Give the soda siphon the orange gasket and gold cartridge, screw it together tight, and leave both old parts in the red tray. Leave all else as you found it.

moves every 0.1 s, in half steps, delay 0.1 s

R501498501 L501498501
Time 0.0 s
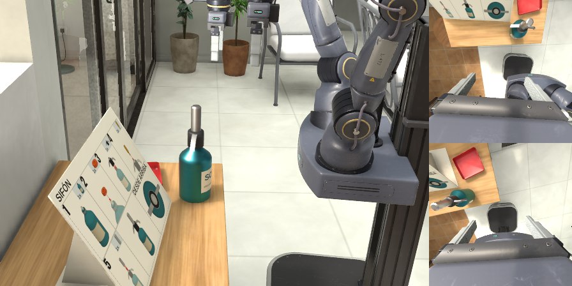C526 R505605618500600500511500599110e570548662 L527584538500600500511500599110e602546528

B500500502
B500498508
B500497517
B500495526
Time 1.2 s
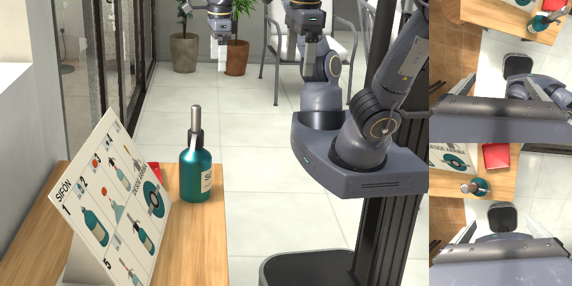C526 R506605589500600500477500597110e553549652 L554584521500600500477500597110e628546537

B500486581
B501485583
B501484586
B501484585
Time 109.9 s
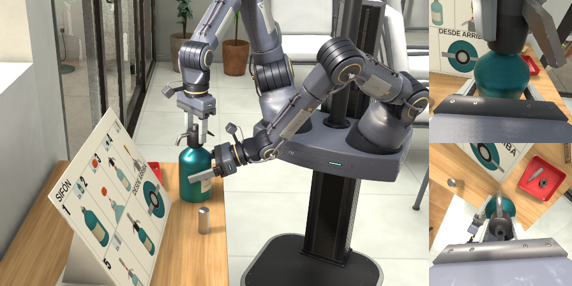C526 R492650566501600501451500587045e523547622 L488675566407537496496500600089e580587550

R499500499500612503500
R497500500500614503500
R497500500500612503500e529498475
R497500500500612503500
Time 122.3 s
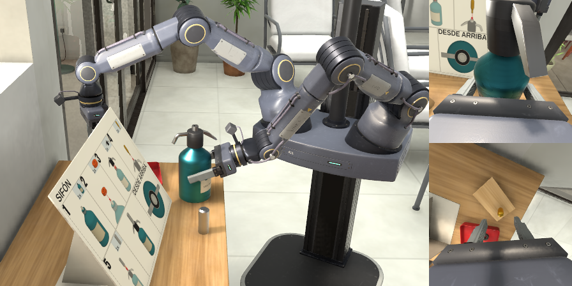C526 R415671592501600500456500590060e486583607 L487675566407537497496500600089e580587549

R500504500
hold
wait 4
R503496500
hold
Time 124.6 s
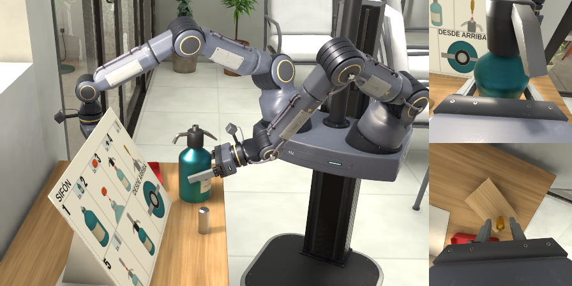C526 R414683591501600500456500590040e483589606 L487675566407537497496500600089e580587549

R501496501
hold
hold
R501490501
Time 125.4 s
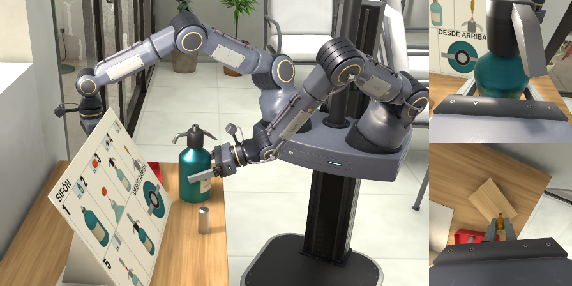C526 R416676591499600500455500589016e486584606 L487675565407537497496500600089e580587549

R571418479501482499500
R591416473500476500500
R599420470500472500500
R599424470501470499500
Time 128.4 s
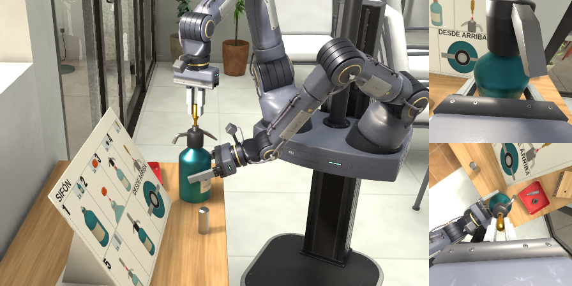C526 R491632566500600500407500537016e528544629 L487675565407537497496500600089e580587549

R500506494
R501506496
R503506500 L503506503
hold
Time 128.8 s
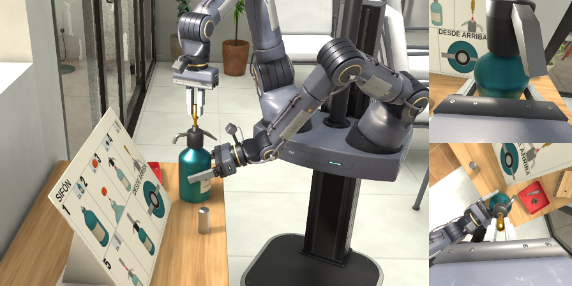C526 R491632566500600501407500537015e528544628 L487675565407537497496500600089e580588549

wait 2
R499504499
R497504500
R497504497
R500504497
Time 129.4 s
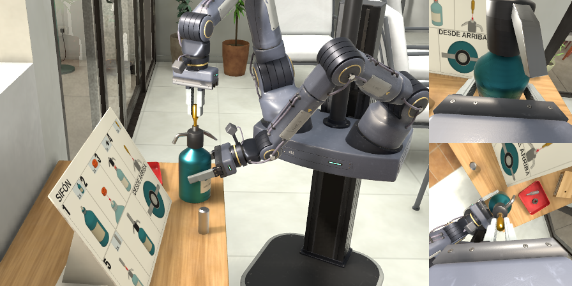C526 R491632565501600501407501537015e528544628 L487675565407537496496500600089e580587549

R504504496
R504500498
R507496501
R507496504
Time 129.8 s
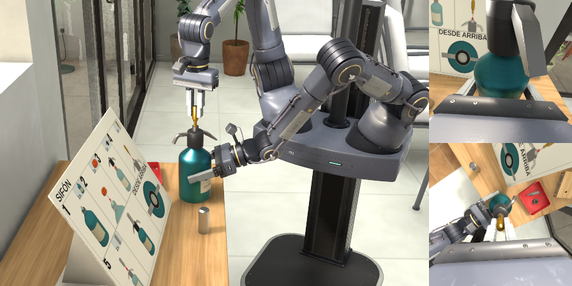C526 R491633565500600501407500537016e528544628 L487675565407537496496500600089e580587549

R506498505
R503498506
R500498506
R497498506
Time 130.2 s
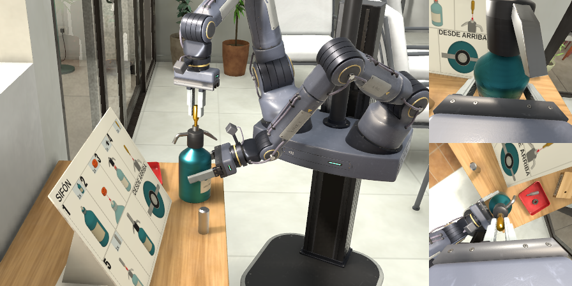C526 R492632565500600500407500536015e528544629 L487675565407536497496500600089e580587549

R497498503
R497498500
R500498500
R503498500
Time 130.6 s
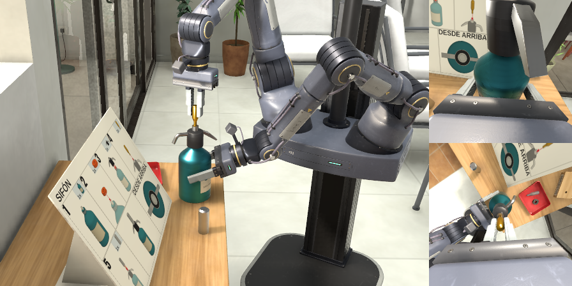C526 R491632565501600500407501537015e528544628 L487675565407537497496500600089e580587549

hold
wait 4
R503500503
hold
R501500501
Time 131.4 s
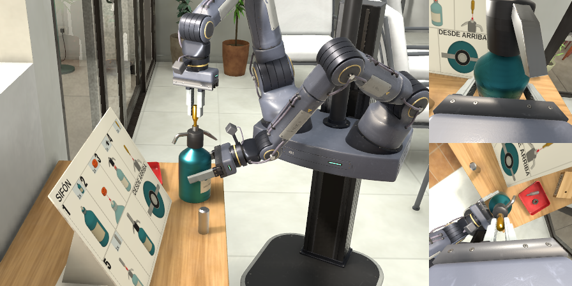C526 R491632565500600500407500537015e528544628 L487675565407536496496500600089e580587549

hold
hold
R501508501
R501516501
R501514501
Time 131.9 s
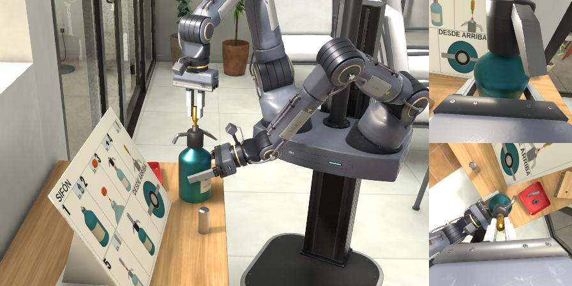C526 R491634565500600500407500537015e528544627 L487675565407536497496500600089e579587549

hold
hold
R501498501
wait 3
R501498501500500500532
hold
hold
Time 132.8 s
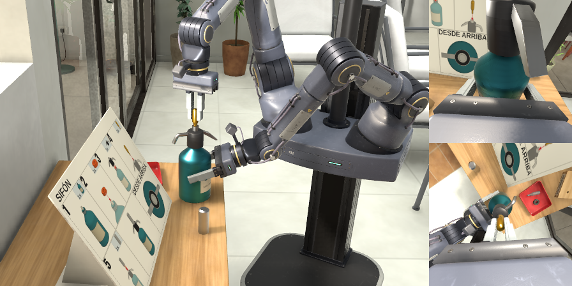C526 R491635565501600500407501537015e528544627 L487675565407536497496500600089e579587549

hold
hold
hold
R503494500
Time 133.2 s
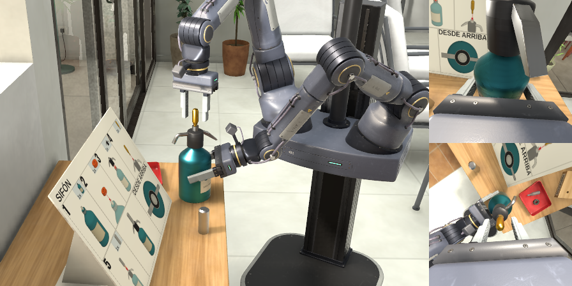C526 R491635566500600500407500537047e528544627 L487675565407536497496500600089e579587549

R503484500
R501468501
R500450500
R500452492500494500500
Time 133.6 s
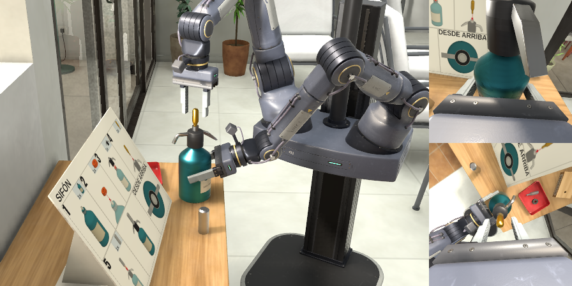C526 R491629565500600500407500537047e528544630 L487675565407536497496500600089e579587549

R498478470500486500500
R498514446500474500500
R502548425500458500500
R508570418499446501500
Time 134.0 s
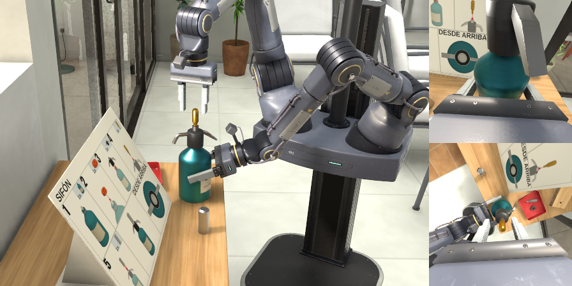C526 R490630555501600500402501518047e527546619 L487675565407536497496500600089e579587549

R514582415499438501500
R517586417499434501500
R518590422499430501500
R520592423499430501500
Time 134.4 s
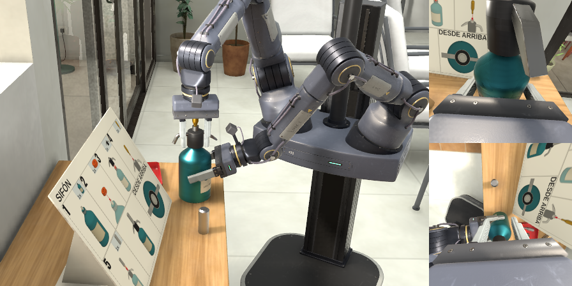C526 R493649537500600500404500470048e523556601 L487675565407536497496500600089e579587549

R521590427499436499500
R523590434499442499500
R522580450499454501500
R520564467499466501500
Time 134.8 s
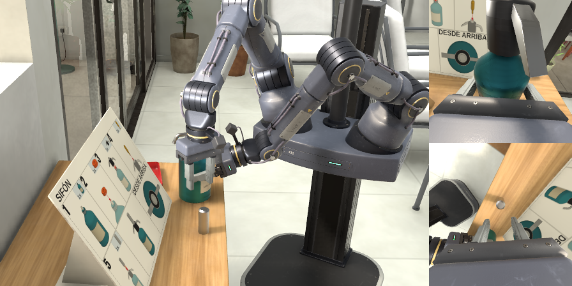C526 R497667524500600501424501435047e520568587 L487675565407536497496500600089e579587549

R516542482499480501500
R510524493497490500500
R506510500
R501502501500500500500
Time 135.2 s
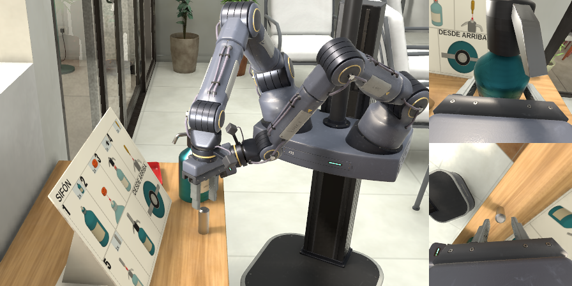C526 R499674521500600500431500427047e519572584 L487675565407536497496500600089e579587549

hold
hold
R500512503e505508491
R499530501
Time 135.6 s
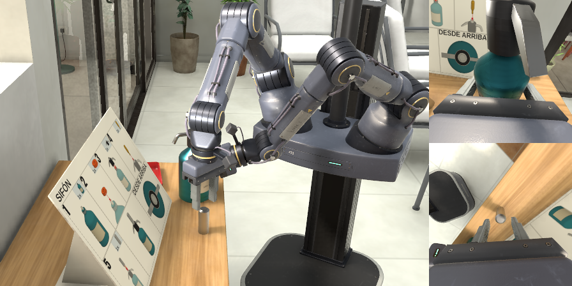C526 R499675521500600500431500428047e520572583 L487675565407536497496500600089e580587549

R500548500
R501554501
R503548503
R501532501
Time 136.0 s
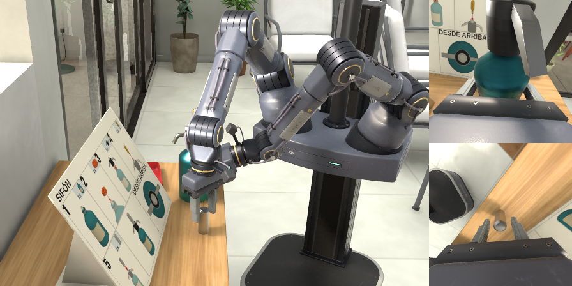C526 R499685521500600500431500428047e519578579 L487675565407536497496500600089e580587549

R501516501
hold
hold
hold
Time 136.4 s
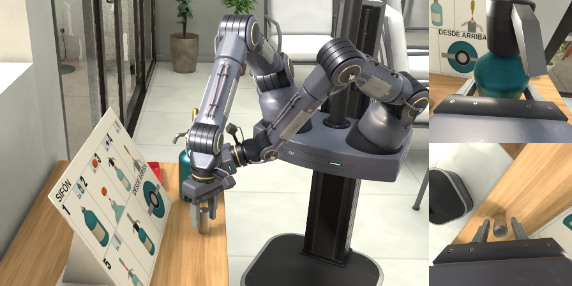C526 R499688521500600500431500428047e519579578 L487675565407536497496500600089e580587549

R500498500500500500468
hold
hold
hold
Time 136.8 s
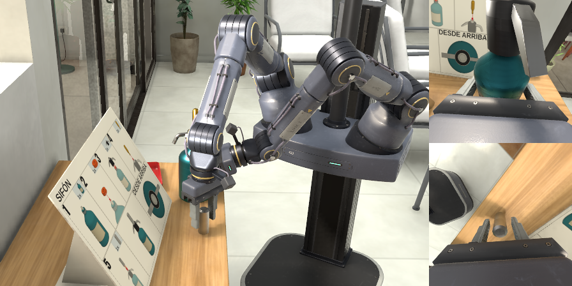C526 R499688521500600500431500428047e519579578 L487675565407536497496500600089e580587549

hold
hold
hold
hold
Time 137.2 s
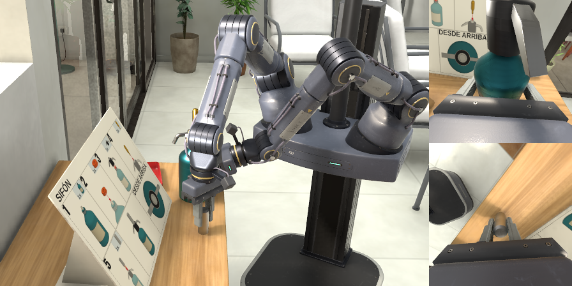C526 R499688521500600500431500428027e519579578 L487675565407536497496500600089e580587549

R501490501
R501476501
R501450501500492500500
R502420504500480500500
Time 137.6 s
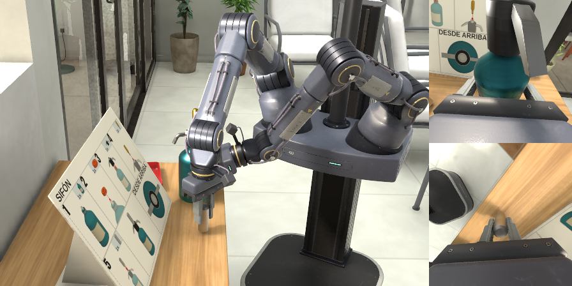C526 R499683521500600500433500426027e519576580 L487675565407536497496500600089e580587549

R500396508500462500500
R499380518500446500500
R497374527500434500500
R494376538500428500500
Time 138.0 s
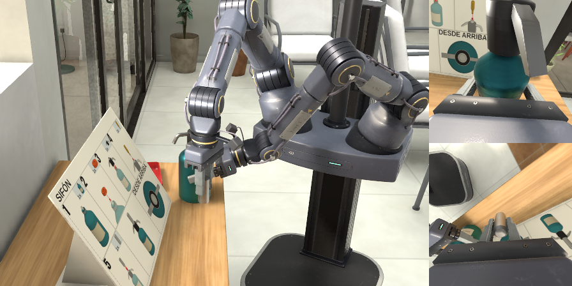C526 R499659524500600500464500407027e518565592 L487675565407536497496500600089e580588549

R493382548500424500500
R491386560500420500500e494452577
R488392568500418500500
R487400575500418500500
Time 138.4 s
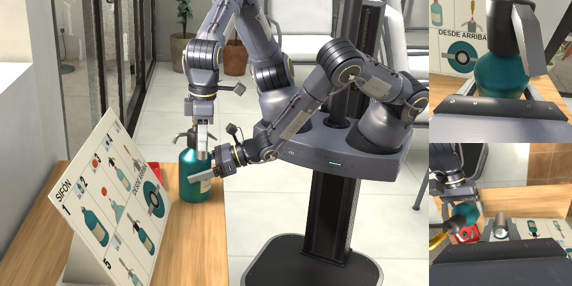C526 R497635536500600499520499402027e516554609 L487675565407536497496500600089e579588549

R485406587501420501500
R485418595501428501500
R485436595500438500500
R486456591501450499500
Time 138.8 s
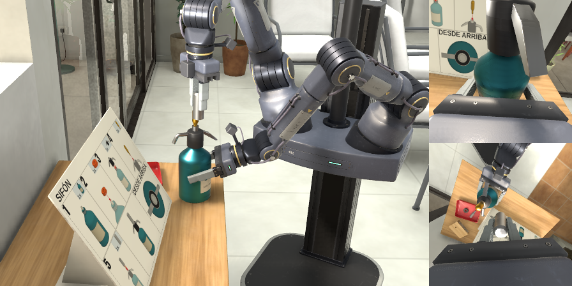C526 R493617556500600499567499426027e517548630 L487675565407536497496500600089e579588549

R490484567503466500500
R496504540501480501500
R499512518500490500500
hold
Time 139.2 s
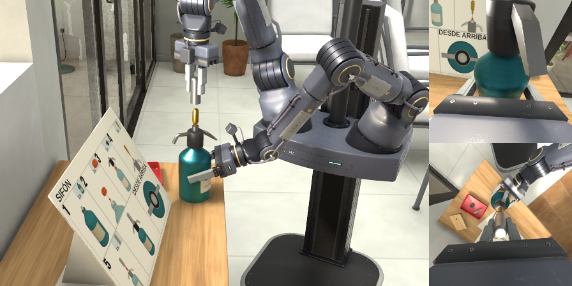C526 R491617566500600500579500439027e518546638 L487675565407536496496500600089e579588549

R501500501
hold
hold
R503508500
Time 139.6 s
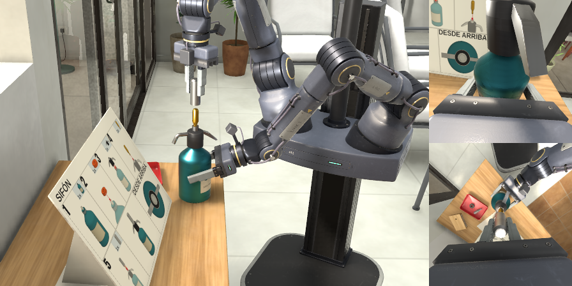C526 R491617566500600500579500439027e518546639 L487675565407536497496500600089e579588549

R504520498
R503534500
R503540500
R501546501
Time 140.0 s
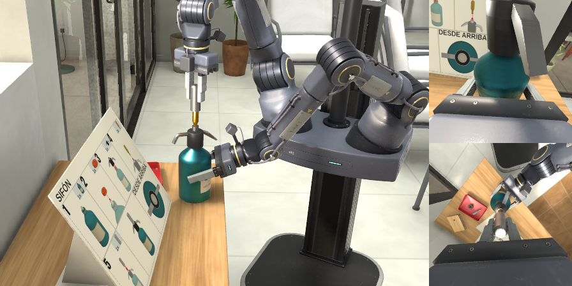C526 R491624565500600500579500439027e517547637 L487675565407536497496500600089e579588549

R501544501
R501534501
R503522500
R503516500
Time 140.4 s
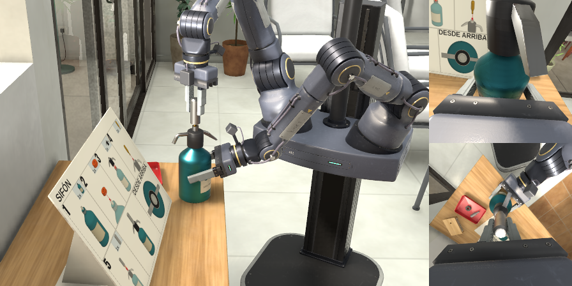C526 R491631565500600500579500439027e516547635 L487675565407536497496500600089e579588549

R503512500500502500500
R501508501500514500500
R501506501500530500500
R503504500500550500500
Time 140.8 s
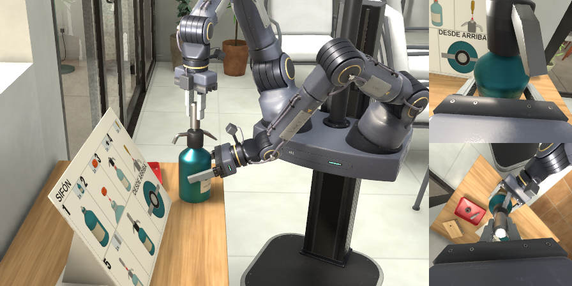C526 R491634565501600500572499431027e516547635 L487675565407536497496500600089e579588549

R501502499500566500500
R503500500500584500500
R503500500499598501500
R504502501499606501500
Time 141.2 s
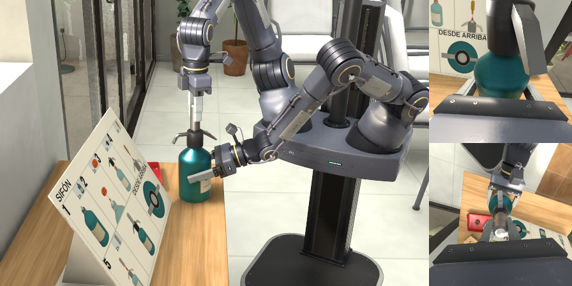C526 R491635565500600500522500402027e517547634 L487675565407536497496500600089e579588549

R503502503500610500500
R502504504500610500500
R500504503500608500500
R499504501500606500500
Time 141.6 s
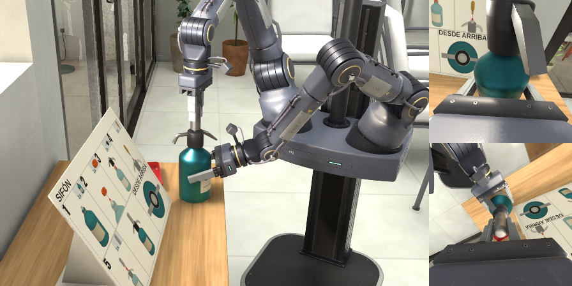C526 R492635565500600500446500416027e519547633 L487675566407536497496500600089e579588549

R500504500500610500500
R500504500500610500500e514496488
R501504501500608500500
R501504501500608500500
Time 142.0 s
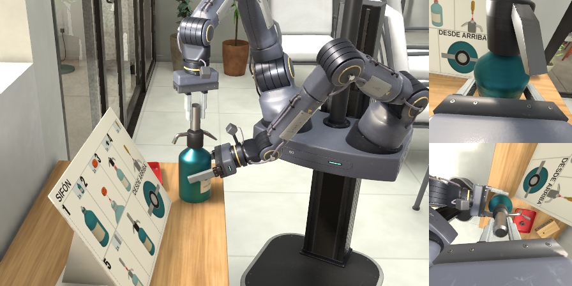C526 R491635565500600500402500480027e521546631 L487675565407536497496500600089e579588549

R501504501500608500500
R501504501500608500500
R501504501500610500500
R501504501500608500500
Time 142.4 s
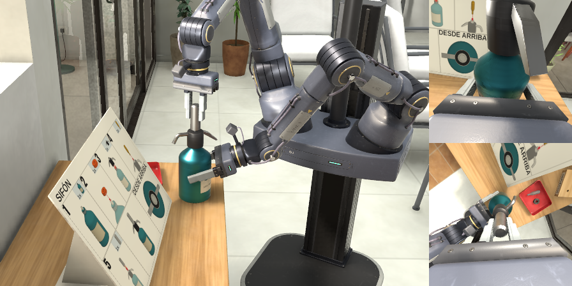C526 R491635565500600500417500556027e523545630 L487675565407536497496500600089e579588549

R501504501500608500500
R501504501500610500500
R501504501500606500500
R501504501500608500500
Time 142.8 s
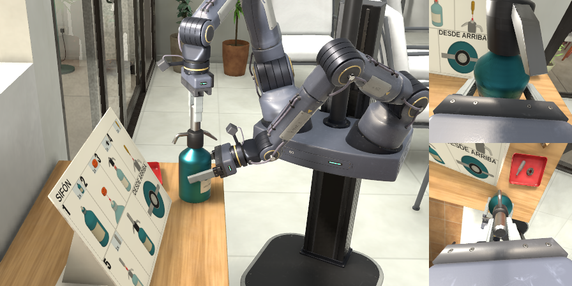C526 R491635565500600500480500598027e525545628 L487675565407536497496500600089e579588549

R501504501500610500500e521498487
R501504501500608500500
R503502500500608500500
R501502501500610500500
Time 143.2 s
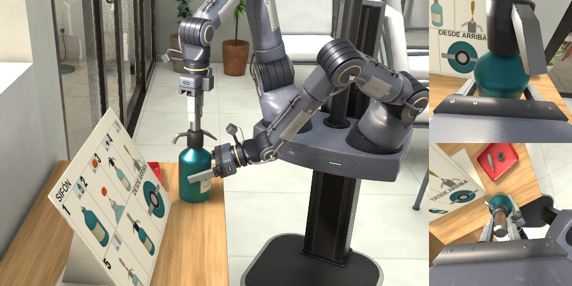C526 R491635565500600500557500582027e529544626 L487675565407536497496500600089e579588549

R501502501500608500500
R503502500500610500500
R503502500500608500500
R503500500500610500500
